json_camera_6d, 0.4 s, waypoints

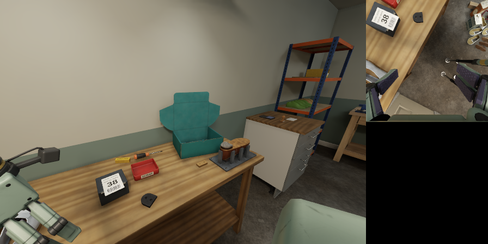R -257 203 260, 16 83 54, 87 14 -47, 120. Base. Head -47 19. Camera 540, 0 -94 -33
{"arm": {"position": [-0.257, 0.203, 0.260], "rotation": [0.460, -0.549, 0.699, 0.873, 0.135, -0.468], "gripper": 0.120}, "base": [0.000, 0.000, 0.000], "head": [-0.818, 0.335]}

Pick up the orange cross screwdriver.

{"arm": {"position": [-0.257, 0.203, 0.262], "rotation": [0.460, -0.547, 0.700, 0.873, 0.135, -0.468], "gripper": 0.120}, "base": [0.020, -0.035, -0.032], "head": [-0.818, 0.335]}
